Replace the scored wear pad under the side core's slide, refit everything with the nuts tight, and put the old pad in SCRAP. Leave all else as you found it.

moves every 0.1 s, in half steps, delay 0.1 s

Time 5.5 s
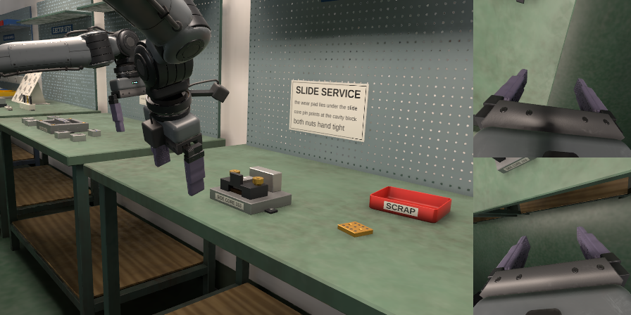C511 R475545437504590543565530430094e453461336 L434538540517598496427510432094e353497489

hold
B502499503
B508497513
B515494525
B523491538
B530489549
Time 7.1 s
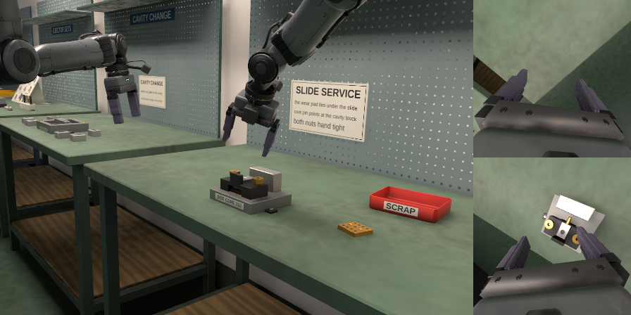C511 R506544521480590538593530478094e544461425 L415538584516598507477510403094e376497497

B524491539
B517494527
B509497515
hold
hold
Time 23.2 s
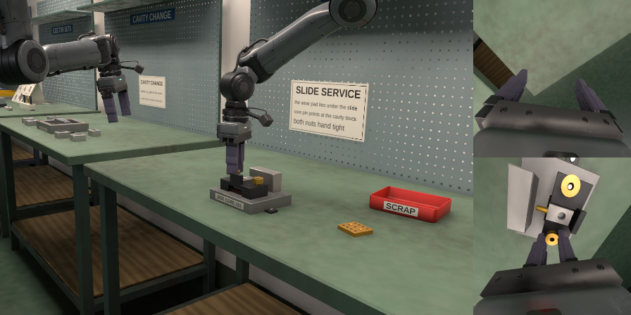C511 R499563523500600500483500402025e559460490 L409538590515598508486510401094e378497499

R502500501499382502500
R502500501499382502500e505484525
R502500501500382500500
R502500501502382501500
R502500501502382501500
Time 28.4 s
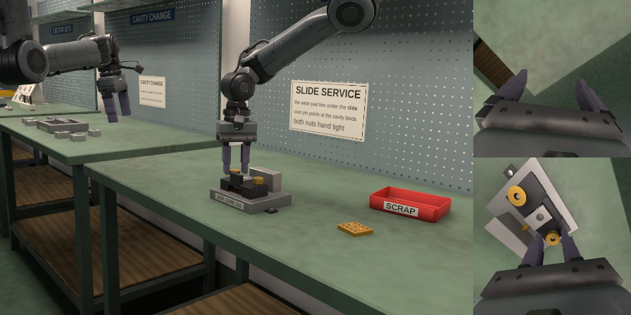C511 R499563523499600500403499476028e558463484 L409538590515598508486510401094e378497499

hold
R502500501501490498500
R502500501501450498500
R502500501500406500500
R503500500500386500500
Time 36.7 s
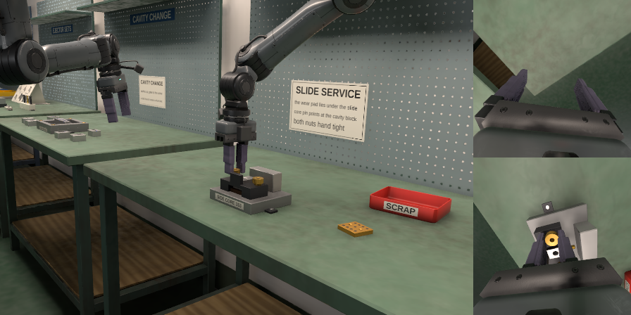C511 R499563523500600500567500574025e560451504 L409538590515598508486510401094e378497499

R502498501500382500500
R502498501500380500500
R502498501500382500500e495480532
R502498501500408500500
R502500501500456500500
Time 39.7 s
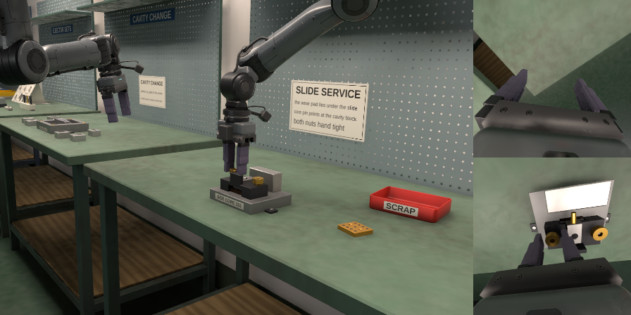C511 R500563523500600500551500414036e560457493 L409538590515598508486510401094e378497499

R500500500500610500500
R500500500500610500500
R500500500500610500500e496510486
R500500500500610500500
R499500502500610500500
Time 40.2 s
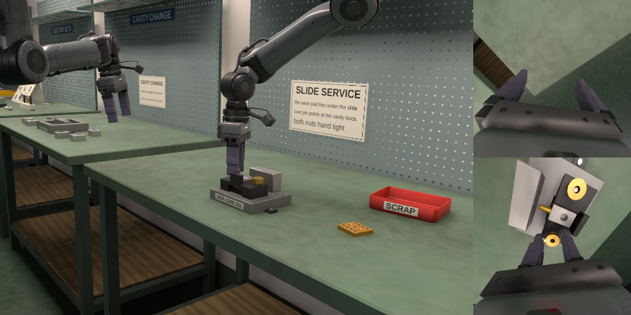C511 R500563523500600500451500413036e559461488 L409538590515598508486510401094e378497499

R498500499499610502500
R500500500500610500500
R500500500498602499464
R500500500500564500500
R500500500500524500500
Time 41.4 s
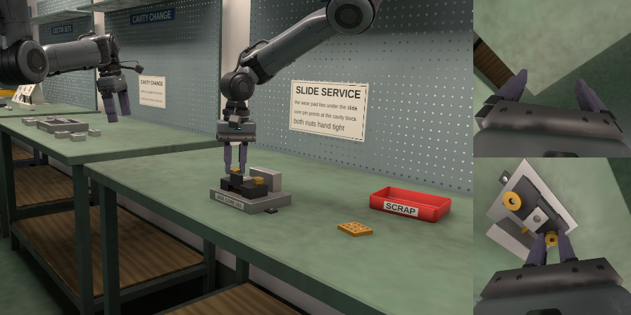C511 R499563523500600500404500472026e558463484 L409538590515598508486510401094e378497499

R502500501500390500500
R503500500500390500500
R503500500500390500500
R503500500500388500500
R502500501500388500500e507484524
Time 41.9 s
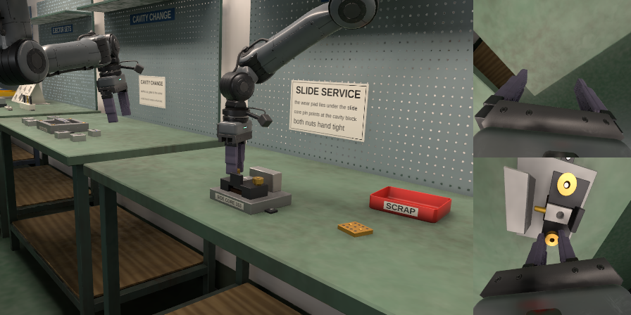C511 R499563523500600500476500403026e559460489 L409538590515598508486510401094e378497499

R502500501500390500500
R502500501500388500500
R502500501500388500500
R502500501500390500500
R502500501500390500500
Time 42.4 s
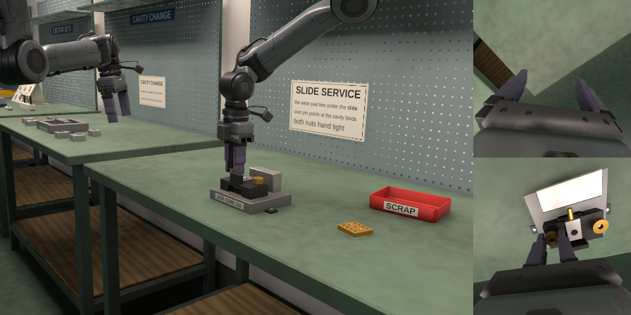C511 R499563522500600500572500430026e560457494 L409538590515598508486510401094e378497499

R502500501500388500500e504484524
R502500501500388500500
R502500501500390500500
R502500501499390502500
R502500501499390502500
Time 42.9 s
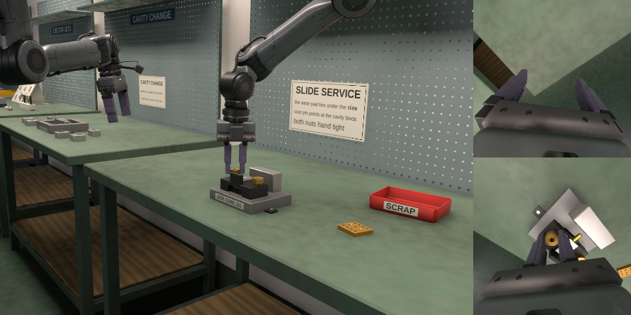C511 R499563522500600500596500528026e560453500 L409538590515598508486510401094e378497499

R502500501500390500500
R502498501502390501500e500482526
R502498501500388500500
R502496501500390500500
R502496501500390500500
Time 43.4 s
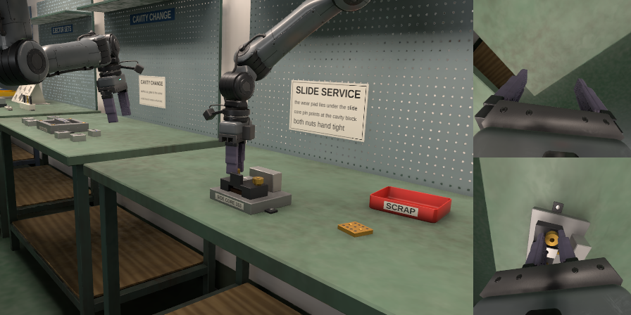C511 R499563523500600500524500597026e560449506 L409538590515598508486510401094e378497499

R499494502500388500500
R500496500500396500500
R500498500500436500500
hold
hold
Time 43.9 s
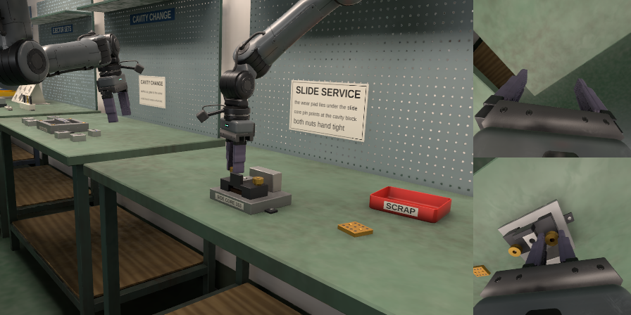C511 R499562523500600500455500589026e559446511 L409538590515598508486510401094e378497499

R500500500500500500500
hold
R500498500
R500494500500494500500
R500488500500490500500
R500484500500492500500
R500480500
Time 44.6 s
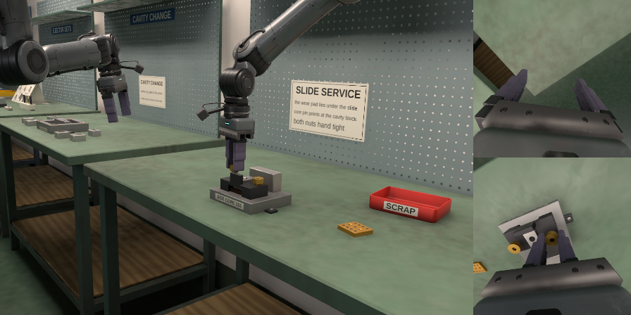C511 R499560523500600500450500587027e560445511 L409538590515598508486510401094e378497499

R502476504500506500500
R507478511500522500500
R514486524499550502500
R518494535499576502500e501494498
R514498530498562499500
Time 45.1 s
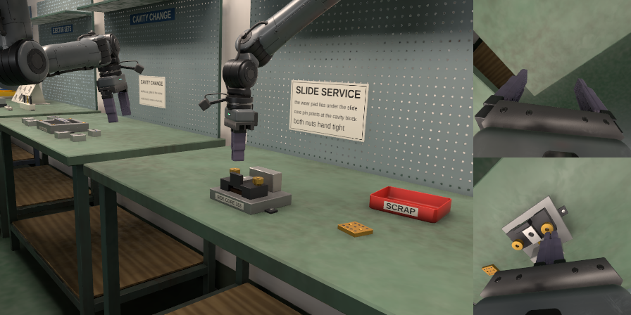C511 R502556527499600500483500599000e562442509 L409538590515598508486510401094e378497499

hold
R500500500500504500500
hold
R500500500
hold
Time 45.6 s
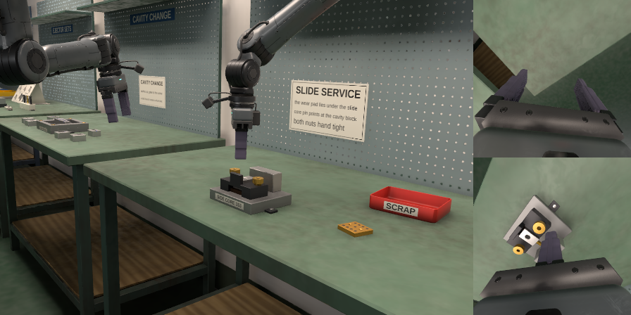C511 R503555529500600500495500600000e562442510 L409538590515598508486510401094e378497499

R498498499500512500536
R498496496500534500500
R498496493500560500500
R496498492500586500500
R496500492500600500500
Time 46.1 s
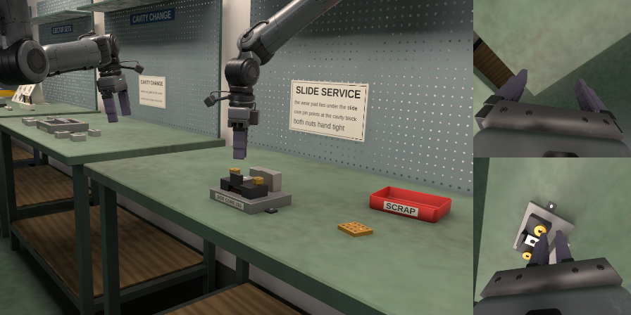C511 R502555528500600500537500593032e562444507 L409538590515598508486510401094e378497499

R495502491500606500500
R495502491498608499500
R496504489498608499500e499512489
R495504491501606498500
R495504491501606498500
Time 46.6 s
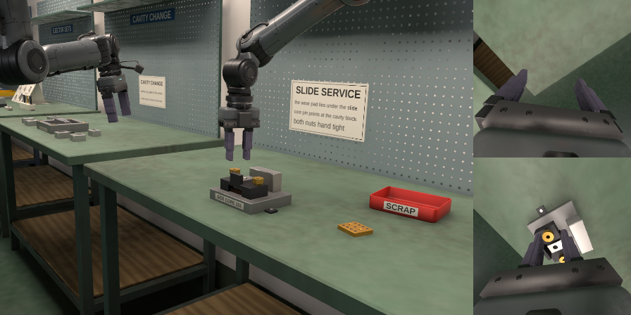C511 R501555525500600500598500517036e562448502 L409538590515598508486510401094e378497499

R495506491500606500500
R495508491500606500500
R495510491500594500500
R496512492500572500500
R498514496500548500500e497508497
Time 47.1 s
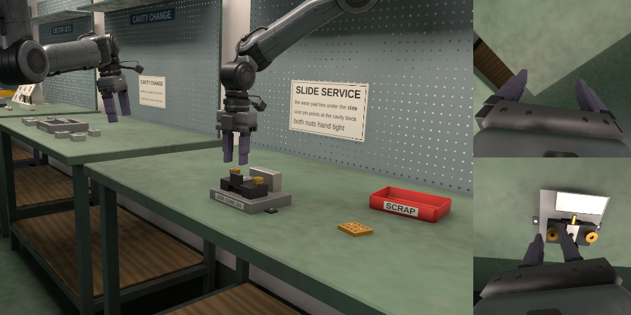C511 R499558523500600500575500434036e562453497 L409538590515598508486510401094e378497499

R498520499500522500500
R499524502
R500524497500500500500
R500516500
R502508501
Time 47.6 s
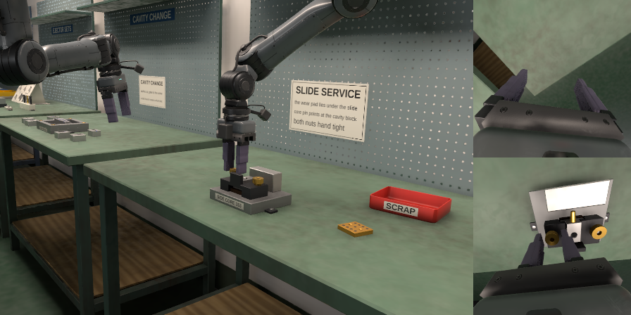C511 R499563522500600500568500427036e560455498 L409538590515598508486510401094e378497499

hold
hold
hold
R498498499
R497498497500500500464
R498498499
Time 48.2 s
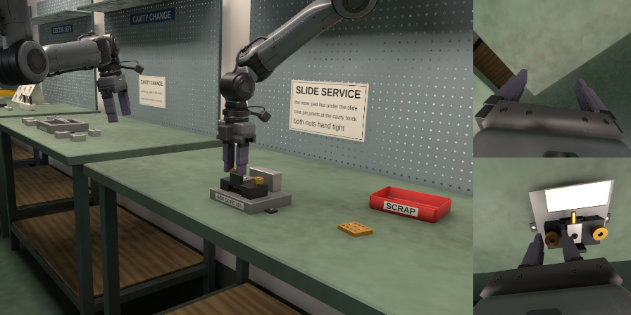C511 R499563522500600500568500427036e560455498 L409538590515598508486510401094e378497499

hold
hold
hold
hold
R500500500500492500500
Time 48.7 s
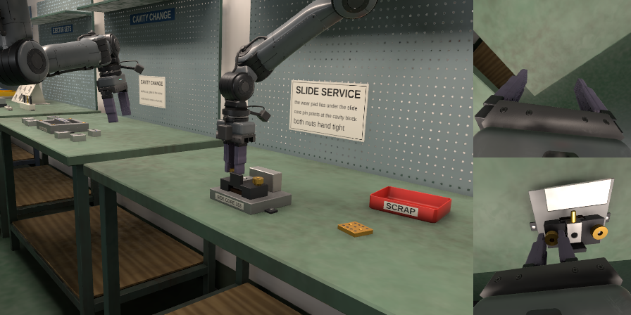C511 R499563522500600500568500427025e560455498 L409538590515598508486510401094e378497499

R500500500500452500500
R500500500500408500500
R500500500500386500500
R500500500500382500500e498484527
R499500502500384500500
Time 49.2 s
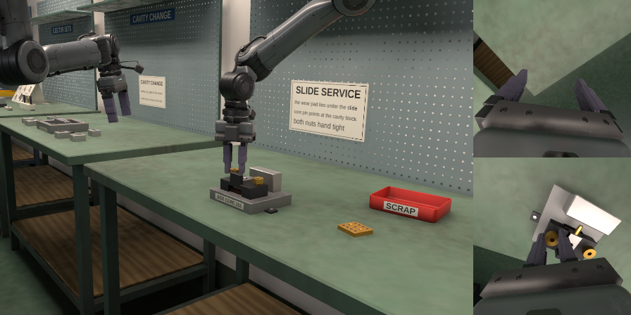C511 R499563522500600500600500496027e560452502 L409538590515598508486510401094e378497499

R499498502500384500500
R498498499500384500500
R498496499500382500500
R498496499500382500500e495480532
R497496500499382502500
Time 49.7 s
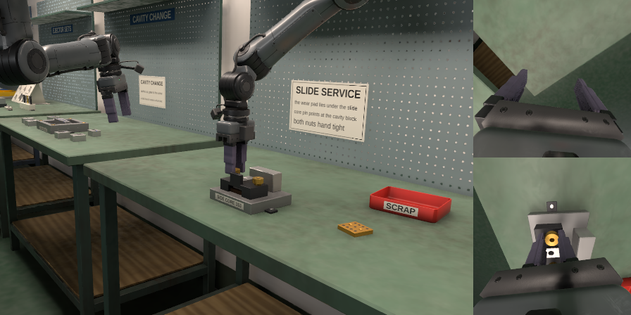C511 R499563523500600500550499587027e559448509 L409538590515598508486510401094e378497499

R498494499499380502500
R498494499500392500500
R500498500500434500500
R500500500500478500500
hold
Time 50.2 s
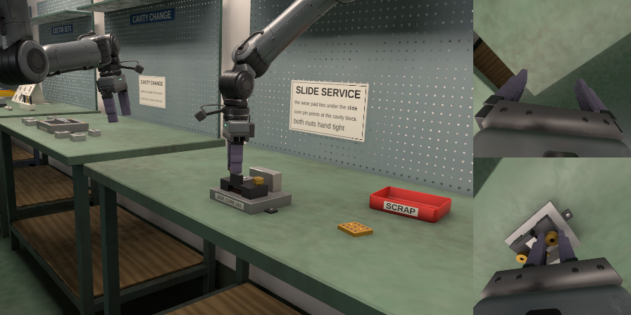C511 R499562522500600500478500597025e558445514 L409538590515598508486510401094e378497499

R500500500500500500500
hold
R500498500500498500500
R500494500500490500500
R500488500500482500500
R500482500500482500500
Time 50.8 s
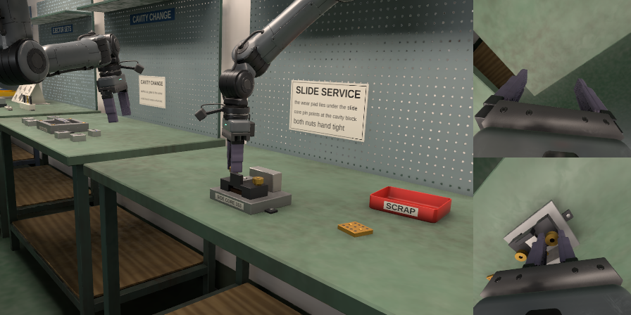C511 R499561522500600500470500595025e559444514 L409538590515598508486510401094e378497499

R502478501500488500500
R503476505500504500500
R507480514500526500500
R514488527500556500500
R520496542500582500500e504496495
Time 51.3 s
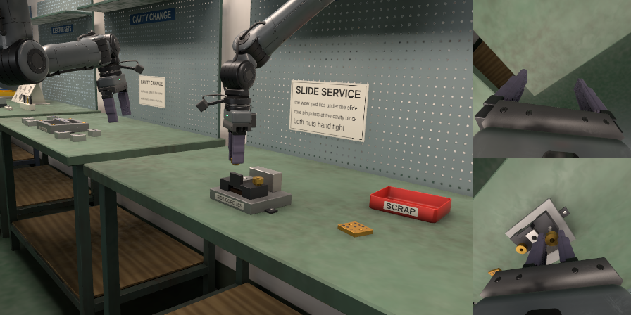C511 R501556526500600500487500599025e561441513 L409538590515598508486510401094e378497499

R525502549500598500500
R527506553500602500500
R526510550500604500500
R524512553500604500500
R525514552500604500500
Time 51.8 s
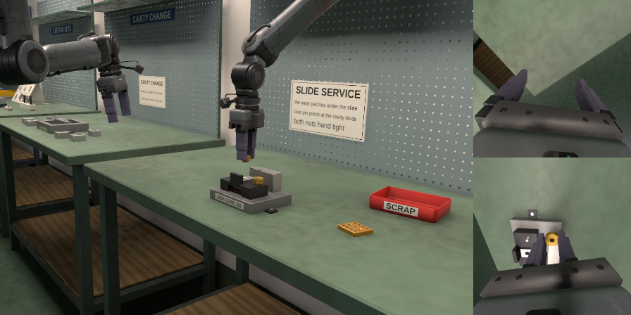C511 R508558540500600500574500567025e561443511 L409538590515598508486510401094e378497499

R525514552500606500500
R527516553500606500500e489514507
R525518552500604500500
R525518554501604498500
R525522552501604498500
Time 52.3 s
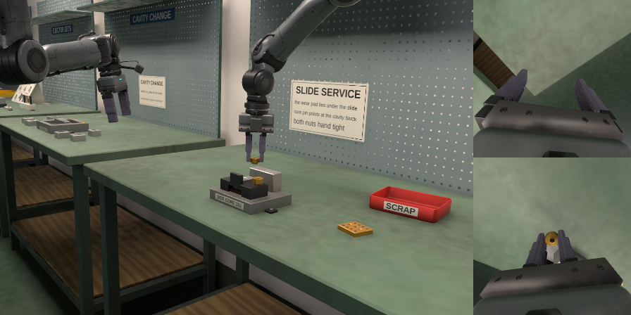C511 R515563554500600500597500474025e557448512 L409538590515598508486510401094e378497499

R525524552500604500500
R525526552500604500500
R525528552500602500500
R523532545500594500500
R518534535500574500500
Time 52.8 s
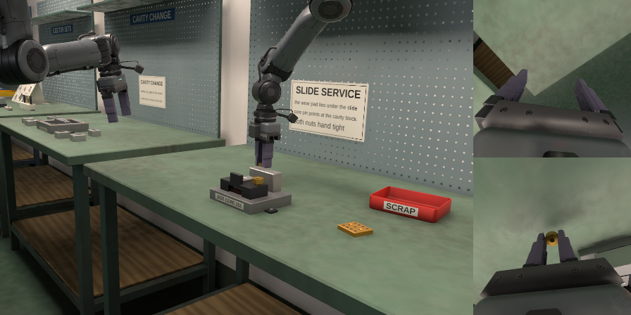C511 R521570568500600500534500406025e550457515 L409538590515598508486510401094e378497499

R512534526501554498500
R506528515501530498500
R503520505500510500500
R502516501500502500500
R500512500500500500511
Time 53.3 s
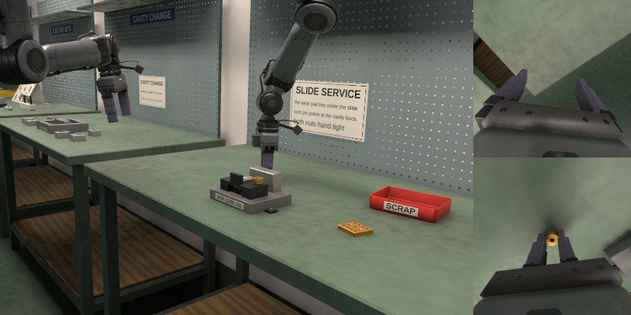C511 R523578572500600500508500400025e545462517 L409538590515598508486510401094e378497499

R500506500
R502502501
hold
hold
hold
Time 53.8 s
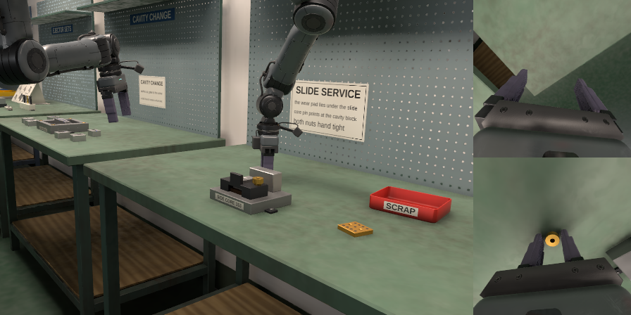C511 R523578572500600500508500400036e544462517 L409538590515598508486510401094e378497499

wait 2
R500488500e510488503
R500472497500502500500
R501458493500510500500
R497452482500522500500
R493450458500550500500
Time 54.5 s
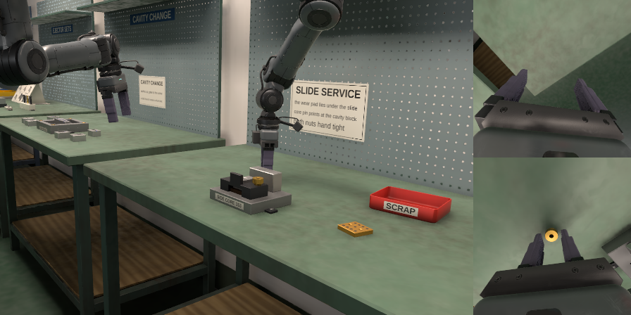C511 R523572570500600500502500400036e550458515 L409538590515598508486510401094e378497499

R491450436500576500500
R489456421499592502500
R488462417499600502500
R486470416499602502500
R487476415497602500500e525486441
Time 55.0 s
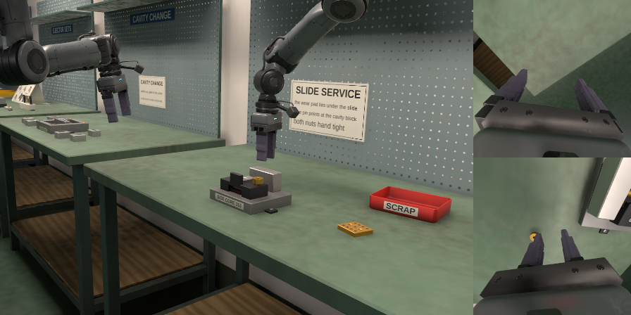C511 R520559552500600501431500427036e560456496 L409538590516598508486510401094e378497499

R489480416498602499500e523484444
R488482417500602500500e521484442
R486488416499602502500e519484443
R488490417499602502500e516480446
R488494417500602500500e515478447
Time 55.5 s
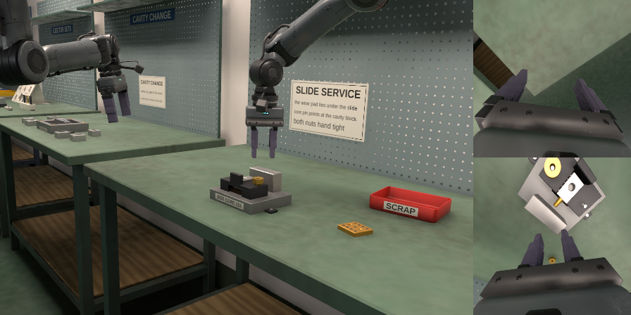C511 R517554528500600500401500515036e566451481 L409538590516598508486510401094e378497499

R488498417500600500500e512478450
R488504423500594500500
R491510436500582500500
R492520452499560502500
R494526469500538500500
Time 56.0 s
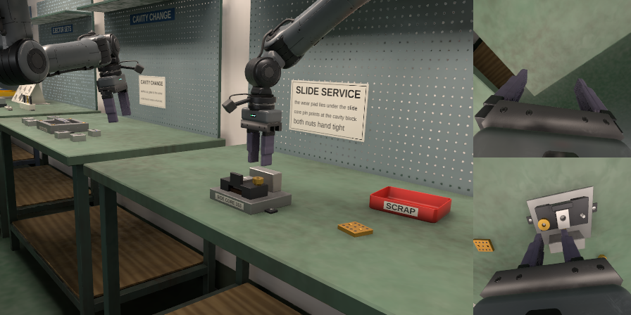C511 R514555508500600500447500585036e568447470 L409538590516598508486510401094e378497499

R497528485500518500500
R498526496
R502524501
R500520500
R500512500
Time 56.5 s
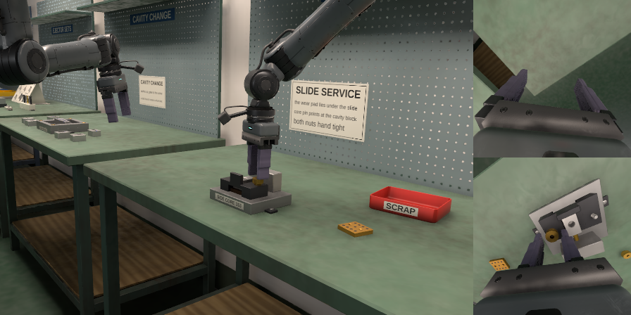C511 R513562506500600500458500591036e566450469 L409538590515598508486510401094e378497499

hold
hold
hold
R500500500500500500464
hold
hold
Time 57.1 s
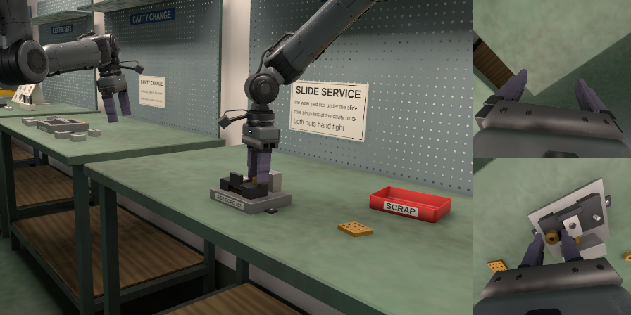C511 R513563506500600500458500591029e566450469 L409538590515598508486510401094e378497499

hold
hold
hold
R500500500500492500500
R500500500500454500500
R500500500500412500500
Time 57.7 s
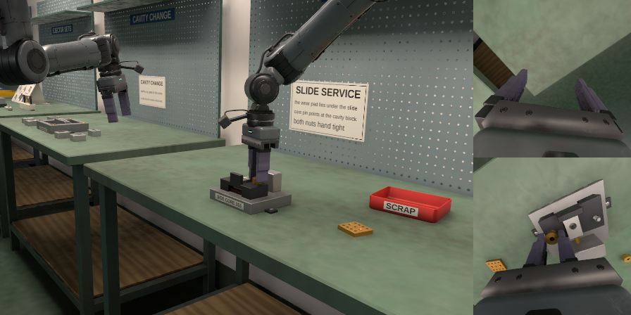C511 R513563506500600500445500583025e566450469 L409538590515598508486510401094e378497499

R500500500500392500500
R500500500500388500500e506492515
R500500500500388500500
R500500500500388500500
R500500500500388500500
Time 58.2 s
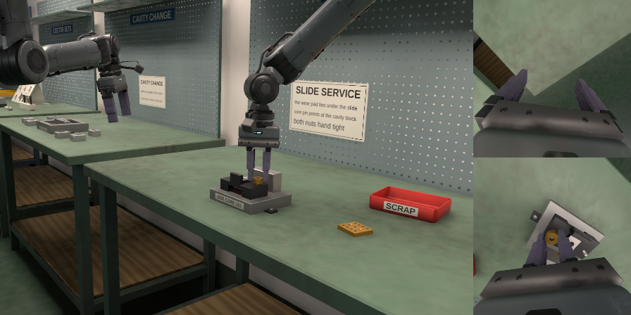C511 R513563506500600500400500494025e567449472 L409538590515598508486510401094e378497499

R500500500500388500500
R500500500500388500500
R500500500500388500500
R500500500500388500500
R500500500500388500500e504492514
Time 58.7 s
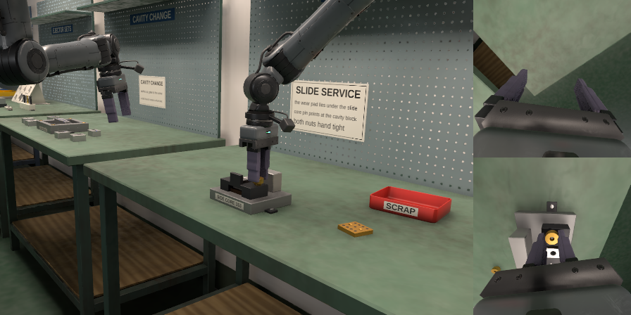C511 R513563506500600500457500410025e568448474 L409538590515598508486510401094e378497499

R500500500500388500500
R500500500500388500500
R500500500500388500500
R500500500500388500500
R500500500500388500500
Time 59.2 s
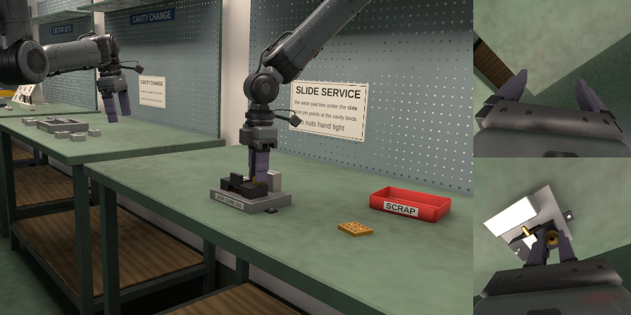C511 R513563506500600500558500418025e568446477 L409538590515598508486510401094e378497499

R502500501500388500500
R502500501500388500500e502492517
R500500500500388500500
R500500500500388500500
R500500500500388500500
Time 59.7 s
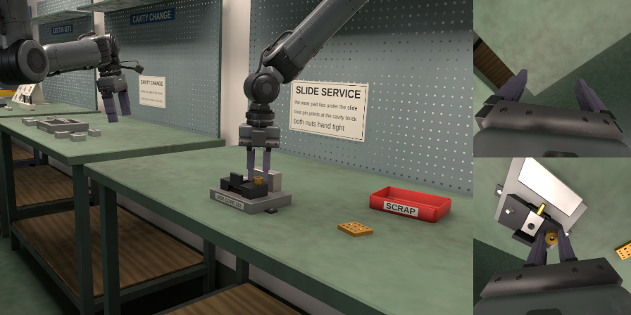C511 R513563505500600500599500511025e569445480 L409538590515598508486510401094e378497499

R500500500500388500500
R499500502500390500500
R499500502500388500500
R499500502500388500500
R500500500500388500500e502494517
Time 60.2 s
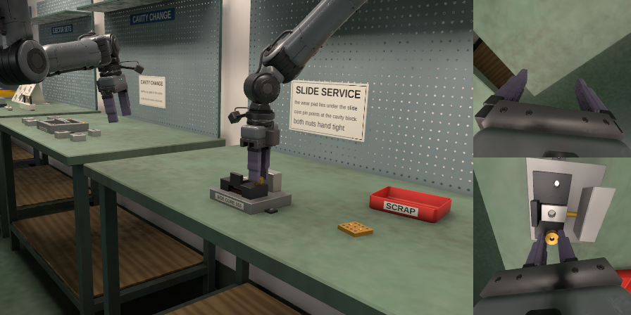C511 R513563506500600500539500592025e569444483 L409538590515598508486510401094e378497499

R500500500500396500500
R500500500500436500500
R500500500500476500500
hold
hold
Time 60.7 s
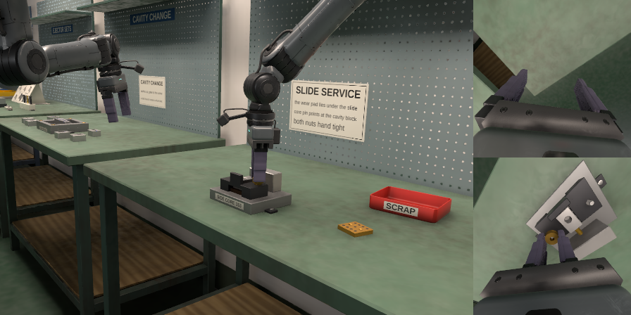C511 R513563506500600500490500599025e569443485 L409538590515598508486510401094e378497499

R500500500500502500511
hold
R500500500500500500500
hold
hold
hold
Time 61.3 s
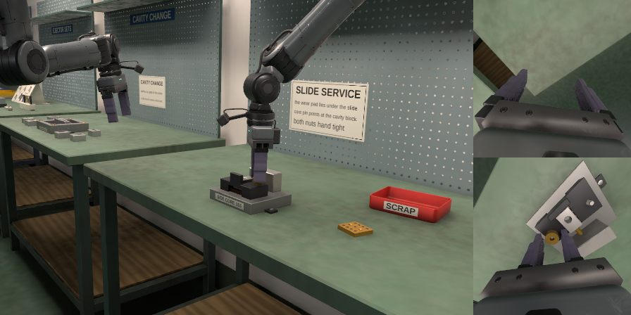C511 R513563506500600500490500599036e569443485 L409538590515598508486510401094e378497499

R500500500500508500500
R500500500500550500500
R500500500500594500500
R500500500500614500500
R500500500500618500500
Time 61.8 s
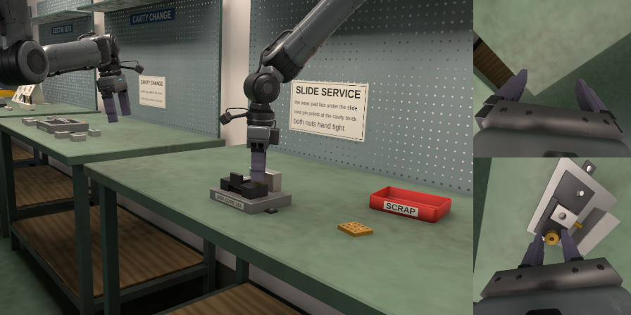C511 R513563506500600500537500593036e569444483 L409538590515598508486510401094e378497499

R500500500500618500500
R500500500500618500500e498502493
R500500500500618500500
R499500502500618500500
R498502499500618500500
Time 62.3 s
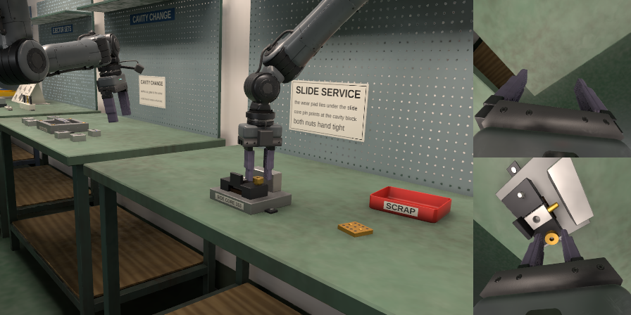C511 R513563506500600500600500507036e569445480 L409538590515598508486510401094e378497499

R500500497500618500500
R501500498500618500500
R500500500500618500500
R499500502500618500500e500504497
R499500502499618502500
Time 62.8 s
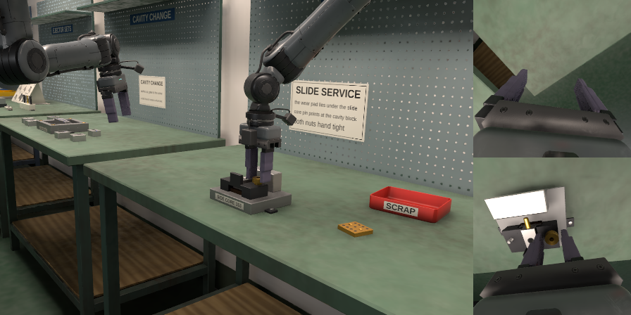C511 R513563505500600500550500413036e568446477 L409538590515598508486510401094e378497499

R500500500499618502500
R501500498498618499500
R500500500498618499500
R499500502500618500500
R500500500500618500500
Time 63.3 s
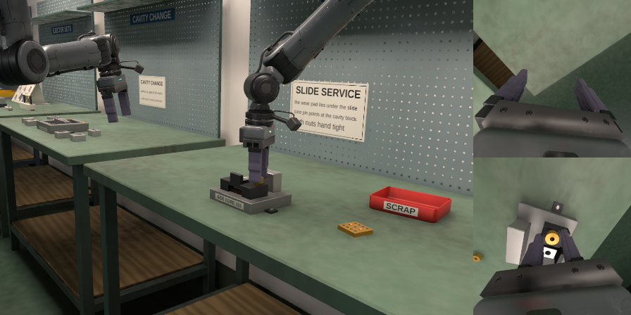C511 R513563506500600500443500418036e568448474 L409538590515598508486510401094e378497499

R501500498500618500500
R500502500500618500500e499502494
R500502500500610500464
R500500503500568500500
R500500500500524500500
